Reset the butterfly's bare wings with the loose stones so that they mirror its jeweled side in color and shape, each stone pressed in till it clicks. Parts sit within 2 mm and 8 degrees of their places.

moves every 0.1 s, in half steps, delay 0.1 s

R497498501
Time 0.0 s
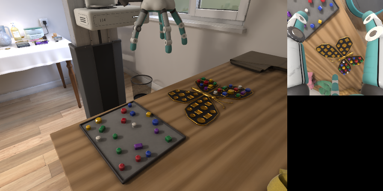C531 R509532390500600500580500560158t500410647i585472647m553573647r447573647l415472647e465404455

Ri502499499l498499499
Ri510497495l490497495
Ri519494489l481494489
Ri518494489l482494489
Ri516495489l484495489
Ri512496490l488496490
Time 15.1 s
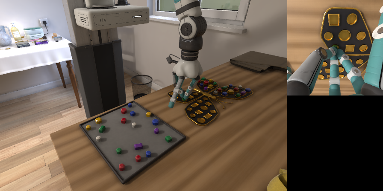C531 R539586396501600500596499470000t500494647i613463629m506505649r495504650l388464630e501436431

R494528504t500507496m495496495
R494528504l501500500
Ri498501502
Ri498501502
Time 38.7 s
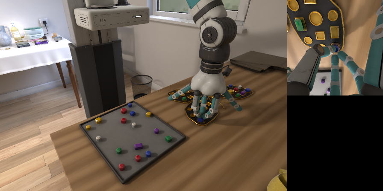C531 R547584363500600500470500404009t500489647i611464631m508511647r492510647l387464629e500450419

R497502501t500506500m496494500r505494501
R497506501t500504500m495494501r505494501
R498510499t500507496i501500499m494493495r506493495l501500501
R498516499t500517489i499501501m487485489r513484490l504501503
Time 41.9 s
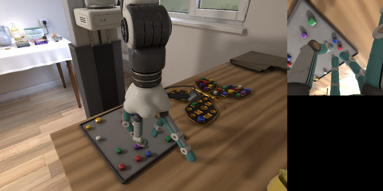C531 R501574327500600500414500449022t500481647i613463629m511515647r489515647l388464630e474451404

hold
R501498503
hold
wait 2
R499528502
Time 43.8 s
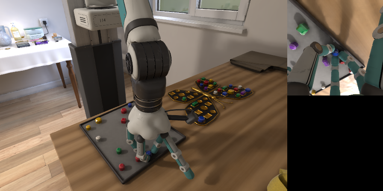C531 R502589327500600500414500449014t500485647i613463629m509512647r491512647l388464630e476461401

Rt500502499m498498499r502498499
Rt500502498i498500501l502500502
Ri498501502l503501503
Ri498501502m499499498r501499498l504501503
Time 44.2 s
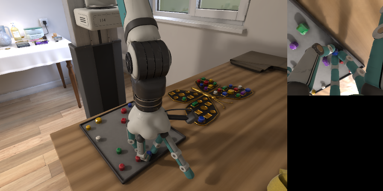C531 R502589327500600500414500449012t500486648i613464629m508511648r492511648l388464630e476461401

Ri497501503l501501501
Rl501500501
R497494501i499500501l501500501
R497486501
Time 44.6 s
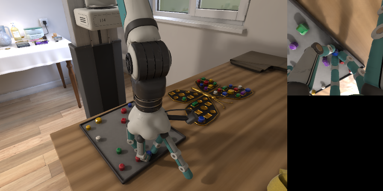C531 R502589327500600500414500449012t500486647i610465632m508511647r491512647l390464632e476461401

R499480502l500501500
R499476502
R508474512500504500500l501500500
R521470531500514500500
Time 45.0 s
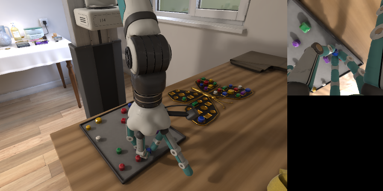C531 R502586327500600500414500449012t500486647i610464632m508511647r491512647l391465633e475458402

R537470554500522500500
R552474571500526500500
R558480582500530500500
R560488586500530500500
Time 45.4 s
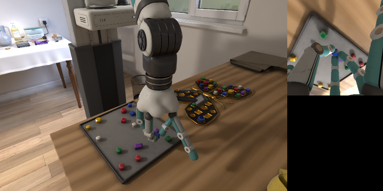C531 R510580337500600500408500462012t500486647i610464632m508511647r491512647l393465634e479449407

R562496587500530500500
R562498587500530500500
R560500586501532498500
R560504586503532499500
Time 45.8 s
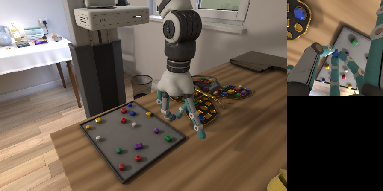C531 R523579356500600499401500484012t500486647i610464632m508511647r491512647l393465634e487441416

R558510581503530499500
R553516574500530500500
R539520559500528500500
R527520543501522498500
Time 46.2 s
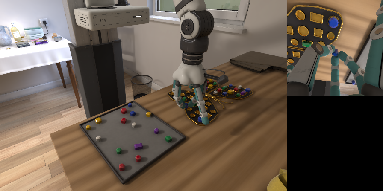C531 R536581374500600500400500507012t500486647i610464632m508511647r491512647l393465634e495439423

R515514526501516498500
R506506511
hold
hold
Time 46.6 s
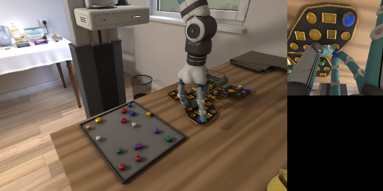C531 R541585380500600500402500519012t500486647i610464632m508511647r491512647l393465634e499440425

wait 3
R496496498
hold
R496498498
hold
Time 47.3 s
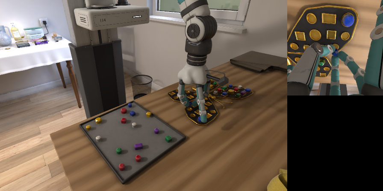C531 R541584380500600500402500519012t500486647i610464632m508511647r491512647l393465634e499440425

hold
R497506501
R497516501
R498516499
R498512499
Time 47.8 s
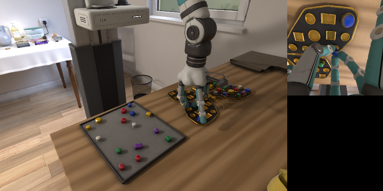C531 R541586379500600500402500519012t500486647i610464632m508511647r491512647l393465634e499442424

R497508501
R497504501
hold
hold
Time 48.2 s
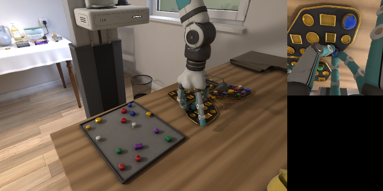C531 R541589379500600500402500519012t500486647i610464632m508511647r491512647l393465634e500443424

Rr501499500
Rt500501500m500499500r501500500
Rt500499500m500501500r500501500
Rm501501500
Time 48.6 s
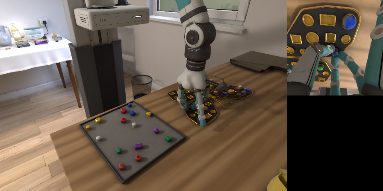C531 R541589379500600500402500519013t500486647i610464632m508511647r491512647l393465634e500443424

Rt500499500r499501500
Rt500499500m501501500r499501500
Rt500497500m502503500r498503500
Rr498502500
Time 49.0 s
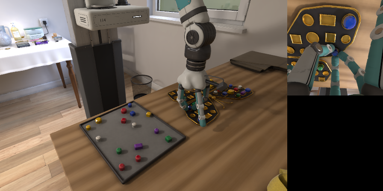C531 R541589379500600500402500519015t500485647i610464632m509512647r491513647l393465634e500443424

Rt500497500i501500499l498499498
Ri502499498l496499497
Ri503499497l496499497
R497486501l497499498
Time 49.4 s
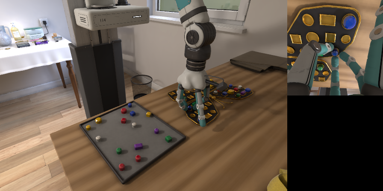C531 R541589379500600500402500519021t500481647i609464632m511515647r489515647l390464632e500443424

R497476501t500503499m499499500r502498499l498499498
R500476500t500506499m497496500r504495499
R500484500l499500499
R500492500t500505500m497496500r503496500
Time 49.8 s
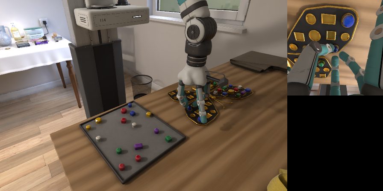C531 R541585379500600500402500519015t500485646i610464632m510513647r491512646l388463629e499441425

Rt500504500m497495500r503496500
Rt500504500m497496500r503496500
R497500501t500505500m496495500r503496500
R497502501t500505500m495494501r504495501
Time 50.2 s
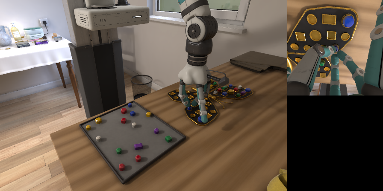C531 R541584379500600500402500519005t500490646i610464632m507509648r493508647l387463629e499441425

Rt500505500m495494501r505495502
R498504499t500503498m495494498r505495499
R498508499t500512493i500500499m489487492r510489491l503501503
R497514501t500522485i498501502m483479485r517480483l505502505
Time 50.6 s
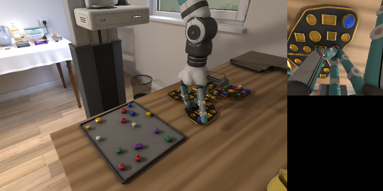C531 R541586379500600500402500519000t500493647i610464632m506505650r494505651l387463629e499441425

R497520501t500517489i492503507m486485489r514485487l506502505
R498524499t500509495i491503507m490491494r510491493l506502505
R500528500t500501499m495497497r505497497l506502505
R500528500t500504497i498500501m493495496r507495496l506502505
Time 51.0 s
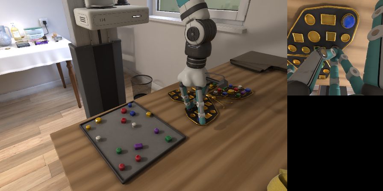C531 R541587379500600500402500519000t500495646i602467638m506504650r494504650l394465635e499442424

Ri503499498l506502504
Ri504498496l501500500
Ri504499497l498499498
R500524500t500505498i504499497l496499497
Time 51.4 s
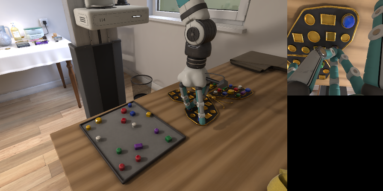C531 R541587379500600500402500519000t500494646i603466637m506504650r493504650l399467638e500443424

R500502500t500501499i505499496m496499498r505499497l495499497
R496478500t500493501i506498495m503508501r500506498l493498495
R478462495t500487501m505511498r496510498l492497493
R455450489t500488501m502506495r494511500
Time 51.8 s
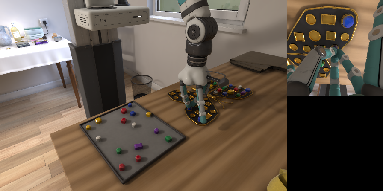C531 R540584379500600500402500519002t500491646i608465634m506506650r494506648l392465633e499441425

R427452481i504499496m504508497r495508499
R407460474m503505499
R395474471t500499500i502499498l498499498
R393488470i504499496
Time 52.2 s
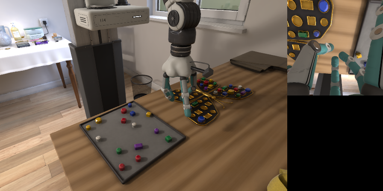C531 R524575374501600500402501519020t500482647i610464632m510514646r489515647l391464633e489432425

R393496470i504499496
R393498470i502499498l496499496
R393498470i502499498
R391500469
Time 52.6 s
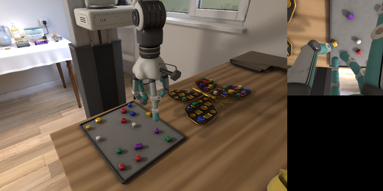C531 R501574368501600500402501519022t500481647i612464630m511515647r489516647l391464632e477428421

R391500469i501500499
R393498470
R395498471
R395498471
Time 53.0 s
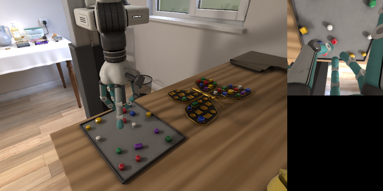C531 R478574361501600500402501519022t500481647i612464630m511515647r489516647l391464632e465427417

R402500474i502499498
R412500476
R431500483
R453498488i501500499
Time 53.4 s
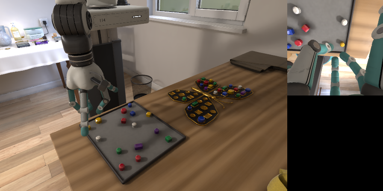C531 R457574355501600500402501519022t500481647i613463629m511515647r489516647l391464632e453428414

R476498494
hold
hold
hold
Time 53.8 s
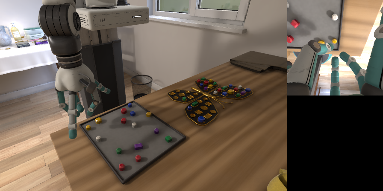C531 R453574354500600500402500519022t500481647i613464629m511515647r489516647l391464632e450429413

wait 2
R501498503
R502498505
hold
R499498502
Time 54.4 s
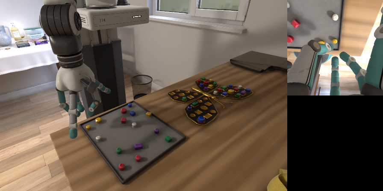C531 R453574354500600500402500519022t500481647i613464629m511515647r489516647l391464632e450429414

hold
R499502502500498500500
R500524500500488500500
R501546498500478500500
R501554498500474500500
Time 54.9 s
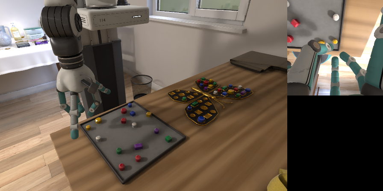C531 R453576354500600500401500516022t500481647i613464629m511515647r489516647l391464632e450430412

R500548500498474499500
R501534503498484499500
R499522502
R500512500
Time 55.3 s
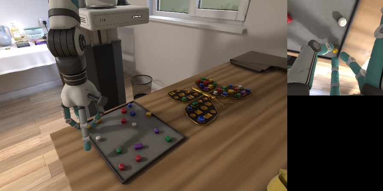C531 R453587354500600500400500499022t500481647i613464629m511515647r489516647l391464632e451437407

R500506500
hold
Rm502500501
hold
Rt500504500m500498501r502497500
Rt500505500m499497501r503496500
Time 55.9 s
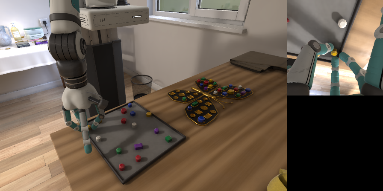C531 R453589353500600500400500499021t500481647i613464629m510515646r489516647l391464632e451439406

Rt500505500m499497501r503496500
R500502504t500505500m498496501r503495500
Rt500505500m498496501r504495500
Rt500500499r500499499
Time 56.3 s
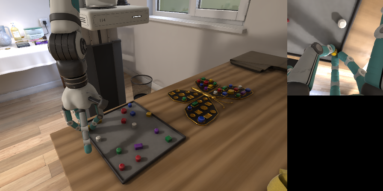C531 R453589353500600499400500499013t500486647i613464629m508511646r491512647l391464632e451439406

Rt500503498i499500500m500499500r502497498l497499497
Ri497501502m500500499l498500498
Ri497501503l499500499
hold
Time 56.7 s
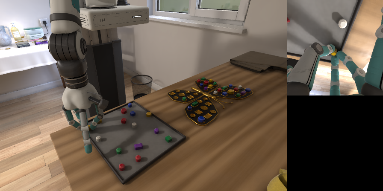C531 R454589353500600500400500499011t500486647i612464630m507509646r491511647l391464632e451439406

Ri498500502
Ri497501502l498499498
hold
R499496502
R499490502
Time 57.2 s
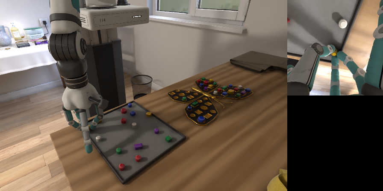C531 R454589353500600500400500499011t500486647i608465633m507510646r491512647l393465634e451439406

R498482504
R499476502
R512474507
R532472521
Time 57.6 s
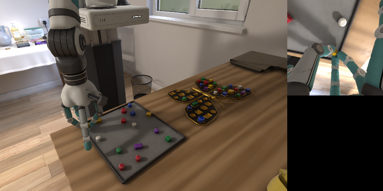C531 R453586353500600500400500499011t500487647i608465633m507510646r491512648l393465634e451437408

R556470536500502500500
R575474548
R588482554500504500500
R593490557
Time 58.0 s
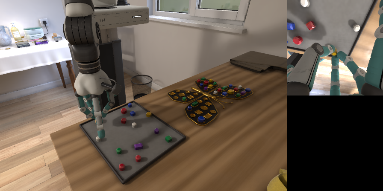C531 R465580360500600500400500500011t500487647i608465633m507510646r491512648l393465634e457430413

R593494557502504501500
R593498557
R590498558501504498500
R590498558
